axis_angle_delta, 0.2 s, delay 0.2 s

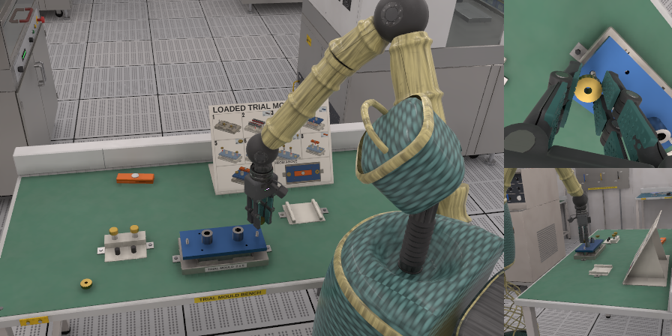R 586 -197 124, 0 0 -100, 19 98 0, 27. Base. Camera -223 731 1122, 56 -61 -56, -73 -69 3

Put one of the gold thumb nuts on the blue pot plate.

position: -0.1 0.8 -1.6; rotation: 0.09 0.01 1.00 5.0; gripper: 0.1
base: 0.0 0.0 0.0
